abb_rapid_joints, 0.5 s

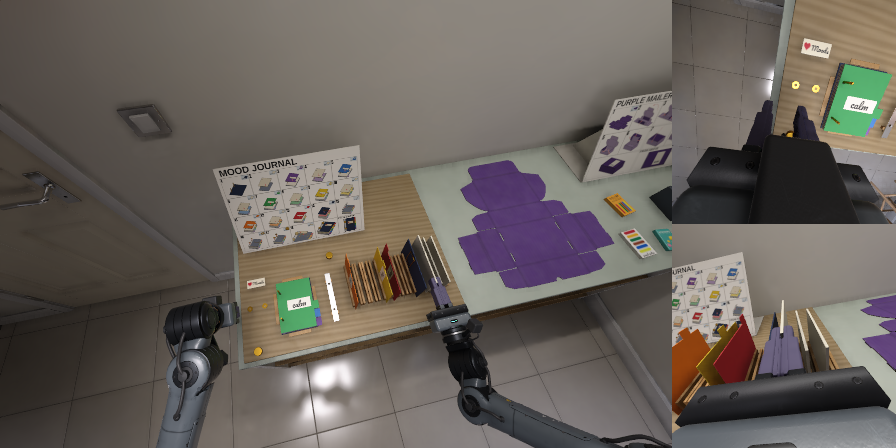R joints 5 48 -77 87 65 7 -129, 439 -274 936, 98 21 0, 21 -98 0, 3. L joints -21 6 -3 125 20 -90 -2, 354 279 946, 25 5 -97, 21 -98 0, 30. Torso joints 574. Base. Head 0 62. Camera 224 0 1689, 47 0 -88, 0 -100 0
T_ROB_R: MoveAbsJ [5.4,47.8,-76.5,87.0,64.6,6.5,-129.5], vmax, fine, tool0;
T_ROB_R: g_MoveTo 2.9;
T_ROB_L: MoveAbsJ [-21.0,5.9,-3.4,125.2,19.7,-89.8,-1.8], vmax, fine, tool0;
T_ROB_L: g_MoveTo 30.2;
Set_torso [574.4];
Set_base [0.0,0.0,0.0];
Set_head [-0.1,62.1];

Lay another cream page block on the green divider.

T_ROB_R: MoveAbsJ [7.3,59.3,-77.3,111.3,64.2,-2.5,-136.2], vmax, fine, tool0;
T_ROB_R: g_MoveTo 0.4;
T_ROB_L: MoveAbsJ [-21.0,5.9,-3.4,125.2,19.7,-89.7,-1.9], vmax, fine, tool0;
Set_base [0.0,0.1,0.0];
